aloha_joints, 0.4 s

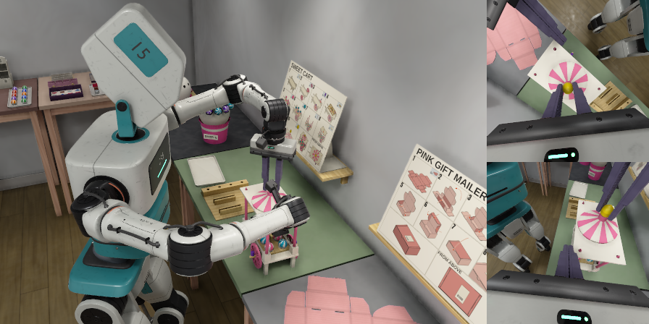R joints 102 33 -107 85 -34 69 -82, 434 -22 212, -34 62 -70, 88 48 0, 0. L joints 107 27 -89 92 106 -98 -37, 459 97 272, 0 0 -100, -97 23 0, 25. Torso joints 370. Base. Camera 481 -1050 1054, -8 85 -52, 99 10 1
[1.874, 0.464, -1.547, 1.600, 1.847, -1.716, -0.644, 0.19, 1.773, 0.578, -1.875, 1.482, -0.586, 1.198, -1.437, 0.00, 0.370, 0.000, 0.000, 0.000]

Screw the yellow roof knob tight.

[1.872, 0.463, -1.547, 1.599, 1.851, -1.718, -0.646, 0.36, 1.774, 0.581, -1.875, 1.487, -0.588, 1.194, -1.435, 0.04, 0.370, 0.000, 0.000, 0.000]
